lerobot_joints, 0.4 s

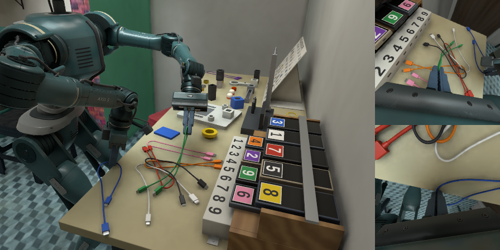R joints 100 57 -124 129 89 -77 46, 281 -247 16, -24 -11 -96, 40 -92 0, 3. L joints 83 7 -93 73 -75 43 -29, 503 -168 105, 4 -70 -71, -100 -6 0, 3. Torso joints 345. Base. Camera 637 -912 503, -16 88 -45, 98 18 1
{"right_j1.pos": 99.6, "right_j2.pos": 57.3, "right_j3.pos": -124.0, "right_j4.pos": 128.9, "right_j5.pos": 88.9, "right_j6.pos": -77.1, "right_j7.pos": 45.6, "right_grip.pos": 2, "left_j1.pos": 83.1, "left_j2.pos": 6.7, "left_j3.pos": -92.7, "left_j4.pos": 73.1, "left_j5.pos": -75.4, "left_j6.pos": 43.3, "left_j7.pos": -29.0, "left_grip.pos": 2, "t1.pos": 345.1, "forward.pos": 0.0, "left.pos": 0.0, "turn_left.pos": 0.0}

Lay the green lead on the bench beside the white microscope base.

{"right_j1.pos": 99.9, "right_j2.pos": 56.1, "right_j3.pos": -123.0, "right_j4.pos": 128.2, "right_j5.pos": 90.3, "right_j6.pos": -77.6, "right_j7.pos": 45.7, "right_grip.pos": 0, "left_j1.pos": 83.1, "left_j2.pos": 6.7, "left_j3.pos": -92.7, "left_j4.pos": 73.1, "left_j5.pos": -75.4, "left_j6.pos": 43.2, "left_j7.pos": -29.0, "left_grip.pos": 0, "t1.pos": 345.1, "forward.pos": 0.0, "left.pos": 0.0, "turn_left.pos": 0.0}
